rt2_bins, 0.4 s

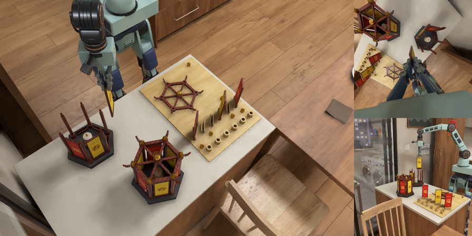R 457 -351 406, 0 0 -100, -61 -79 0, 6. Base. Camera 1043 -599 1190, -37 37 -85, 66 75 4

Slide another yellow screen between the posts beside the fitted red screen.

0 89 62 128 128 127 135 255 128 128 128
